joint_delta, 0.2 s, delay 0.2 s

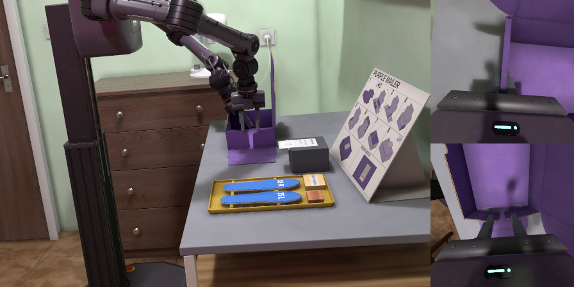R joints 79 27 -107 80 -62 -4 54, 497 -107 83, 1 9 -100, 100 -1 0, 39. L joints 41 44 -82 96 -28 -49 106, 492 160 21, 49 0 -87, 0 -100 -1, 10. Torso joints 900. Base. Camera 519 -1882 567, -8 95 -29, 99 5 -9

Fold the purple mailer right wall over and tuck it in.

R507582539581499494568492 L498491474478552507474496 T499 B500500500
